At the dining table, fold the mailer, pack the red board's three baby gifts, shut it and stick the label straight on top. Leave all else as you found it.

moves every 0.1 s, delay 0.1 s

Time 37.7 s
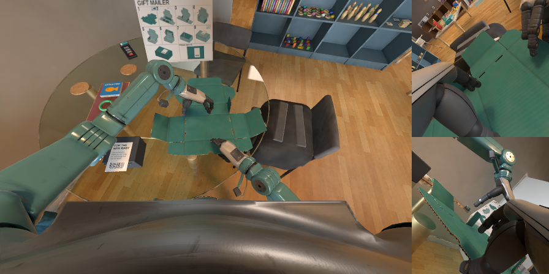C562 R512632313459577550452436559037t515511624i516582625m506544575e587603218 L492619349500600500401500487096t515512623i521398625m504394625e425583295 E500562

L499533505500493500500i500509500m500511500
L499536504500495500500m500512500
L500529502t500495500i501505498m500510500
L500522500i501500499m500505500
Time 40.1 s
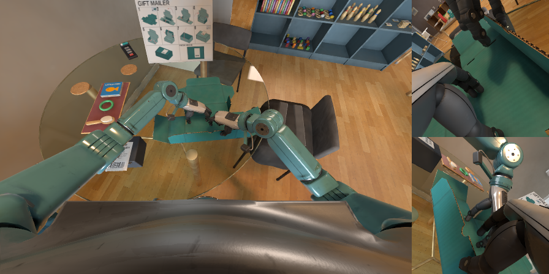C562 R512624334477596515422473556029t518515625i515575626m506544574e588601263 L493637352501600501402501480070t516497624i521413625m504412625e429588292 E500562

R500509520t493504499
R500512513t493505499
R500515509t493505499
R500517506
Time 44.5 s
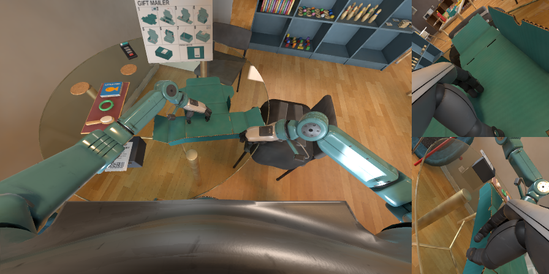C562 R545627316489597524401488503001t516534623i516557624m506544574e619582252 L493637352501600501402501480070t516497625i521413625m504412625e428588292 E500562

R511517501501494496500t500504499i500497499m500500499
R504507501t499496502i499505502m500500501
Rt500501500i500499500
Rt500507498i501493498m500500497
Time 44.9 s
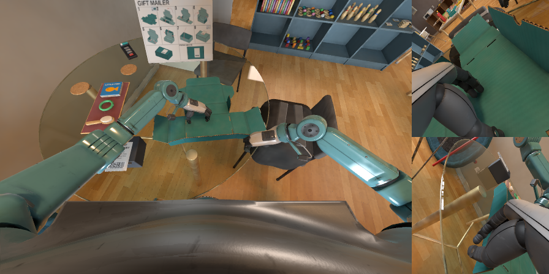C562 R548631316491597524400491498001t515535624i516558625m506544574e619581252 L493637352501600501402501480070t516497625i521413625m504412625e429588292 E500562

Rt500498501i500503501m500500501
Rt499496501m500500501
R499501502
Ri499502500
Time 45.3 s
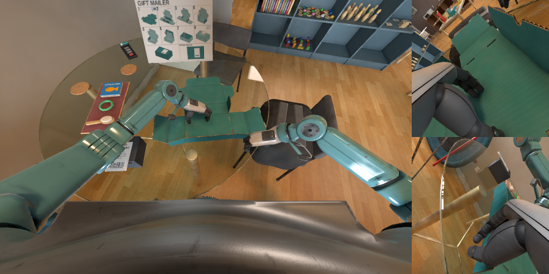C562 R548631316491597524400491498003t515534624i516560626m506544574e619581252 L493637352501600501402501480070t516497625i521413625m504412625e429588292 E500562

R500502502
hold
hold
hold
R497479502t500494500i499507500
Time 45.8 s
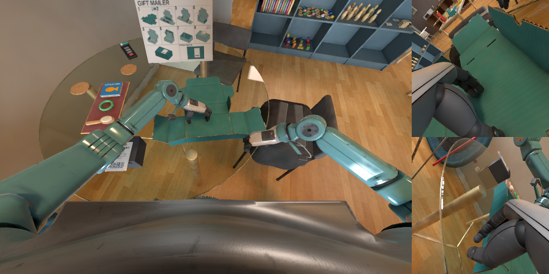C562 R548631316491597524400491498003t515534624i516560625m506544574e619582252 L493637352501600501402501480070t516497625i521413625m504412625e429588292 E500562

R492460503499501501500t500488500i499512500
R483462505498508505500t500486500i499514500
R474476507496516510500i500509500
R466487509495521513500
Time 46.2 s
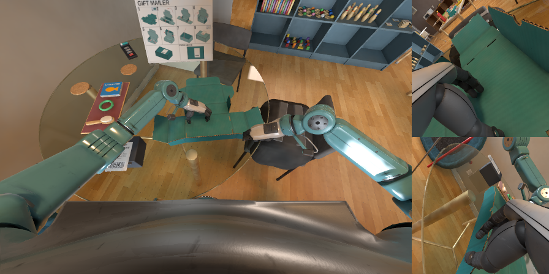C562 R543618317488597523401487506022t515521624i515573625m506544574e618581255 L493637352501600501402501480070t516497625i521413625m504412625e429588292 E500562

R462494510495523514500
R459496510496523515500i500501500
R460498510496522514500
R464505508496521513500
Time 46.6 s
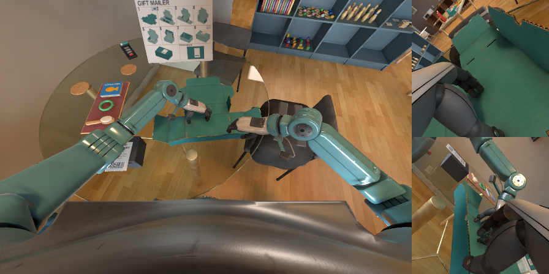C562 R526615321476594523413469538026t515518624i515575625m506544574e606593253 L493637352501600501402501480070t516497625i521413625m504412625e429588292 E500562

R471514507496518511500
R482522505498511507500
R491525504
R496517509499499499500
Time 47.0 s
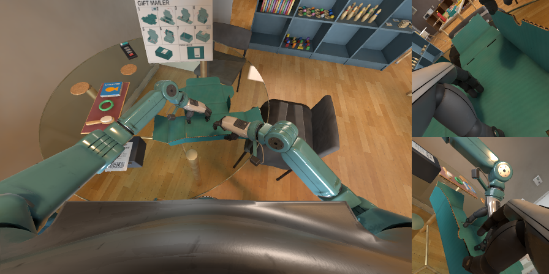C562 R515621323469592524428461557026t515518624i515575625m506544574e595602247 L493637352501600501402501480070t516497625i521413625m504412625e429588292 E500562

R497506516497497497500
R497501522496496495500
R496501525496496494500e489496531
R497502528496495494500e487495533
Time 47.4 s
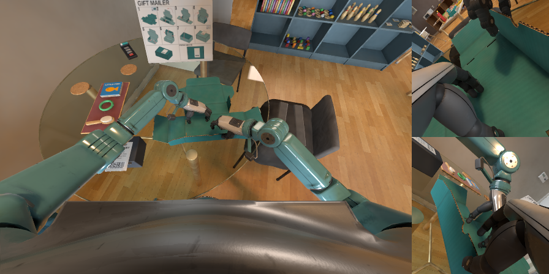C562 R514623330473594519424467555027t516518624i515575625m506544574e592600258 L493637352500600501402501480070t516497625i521413625m504412625e429587292 E500562

R497503527496495494500e489493532
R498505524
R499508518t498502500
R499513512t497503500
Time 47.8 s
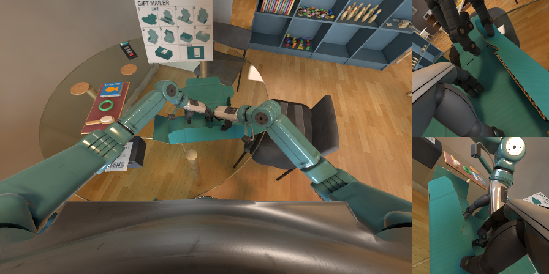C562 R513625339478597514419474553028t517517624i515575625m506544574e589599267 L493637352501600501402501480070t516497625i521413625m504412625e429588292 E500562

R500516508
R500518504t496504500
R500520503
R500521503
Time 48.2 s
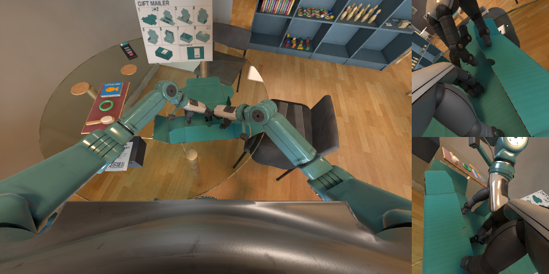C562 R513628342478596514419474553027t517517624i515575625m506544574e587599270 L492638353500600501402501480070t516497625i521413625m504412625e429588292 E500562

hold
Rt495503500
R499519502500499501500
hold
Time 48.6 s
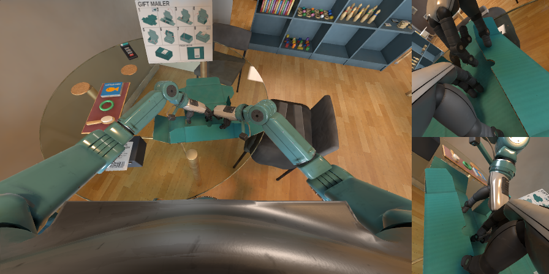C562 R513628342480597514419475553026t517518624i515575625m506544574e587599270 L492638353500600501402501480070t515497625i521412625m503412625e429588293 E500562

Rt494503501
hold
Rt493503501
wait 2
Rt493503500
R500520503
hold
Rt492503500
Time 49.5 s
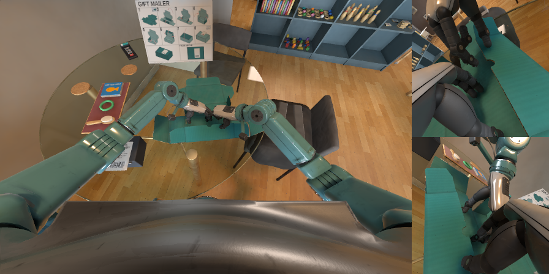C562 R513628342480597514419476554026t516518624i515575625m506544574e587599270 L492637353500600501402501480070t515497625i521412625m503412625e429588293 E500562

hold
hold
hold
Rt492503499
Rt491503499
hold
hold
hold
hold
Rt491503500
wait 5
Rt491503500
hold
hold
R500517503
R501506502
R501493497t491503500
R502486484503501505500
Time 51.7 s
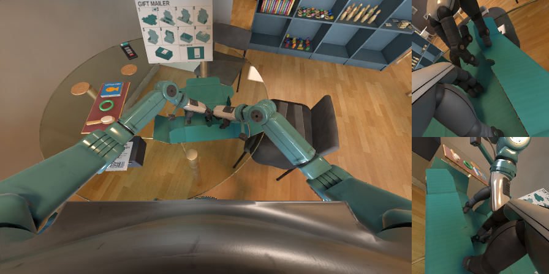C562 R513627341480597513419476553025t514519625i515575625m506544574e588598269 L493637352500600501402501480070t516497625i521412625m504412625e429588292 E500562

R504485469505503507500
R504488466505504508500t499501500
R504489473504504506500t501500500
R502484485502503504500t504499500
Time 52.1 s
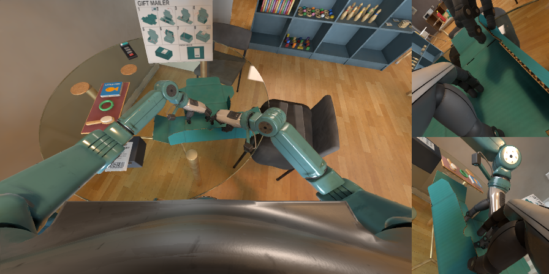C562 R514621330473594520424466555024t507521624i515575625m506544574e594601255 L493637352500600501402501480070t516497625i521412625m504412625e429588292 E500562

R504480493501499501500t507506500i500498500
R521488492502489495500t506508500i500492500
R540501488504479489500t504512500i500489500e547468505
R550509486506473486500t502505500i500489500e549461502
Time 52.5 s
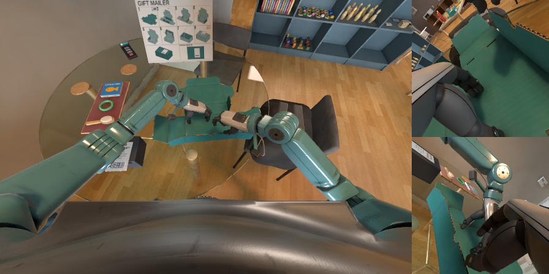C562 R520615324474594521418467547015t514527625i515571625m506544574e605594256 L493637352500600501402501480070t516497625i521412625m504412625e429588292 E500562

R550513487506472485500t501504500i500495500
R547523491505474486500t501502500i501495500
R543533495505477487500t501505499i501496499
R533534498504482490500t500501500i500498500
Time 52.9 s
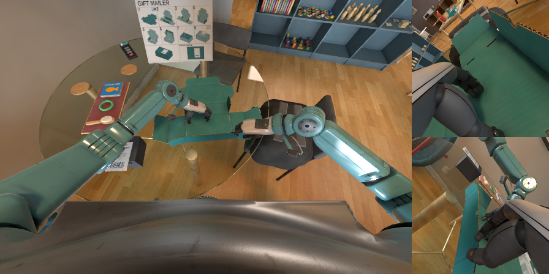C562 R541622319485596522402483510005t515532625i516562625m506544574e618581255 L493637352500600501402501480070t516497625i521412625m504412625e429588292 E500562

R522528500502488493500t500503499i500497499
R512517501500494496500t501508498i501493498m500500497
Rt500499500i500500501m500500501
Ri499503501m500500501
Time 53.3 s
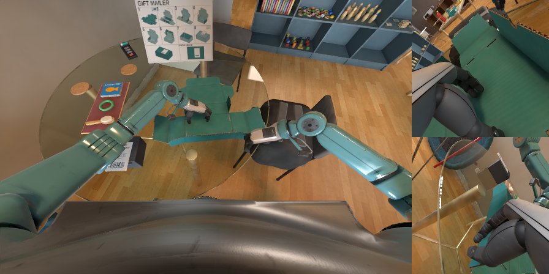C562 R549631319490597523401491495000t516538623i516556624m506544573e619580255 L493637352500600501402501480070t516497625i521412625m504412625e429588292 E500562

R500501501500500500500
hold
hold
R501501514t500503500i500498500
